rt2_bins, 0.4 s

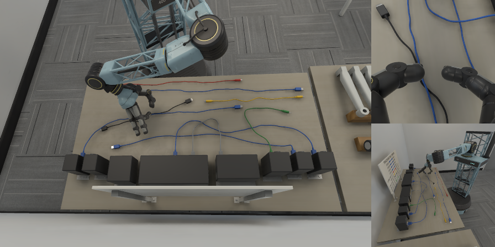R 500 -344 81, 51 43 -74, 71 -70 9, 23, tips 0 -24 158, 30 123 158, 0 22 160, -30 125 157. Base. Camera 992 -383 976, -36 14 -92, 53 85 -7

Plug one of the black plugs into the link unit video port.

0 137 200 115 128 128 197 216 128 128 128 128 128 128 128 128 128 128 128 128 128 128 128
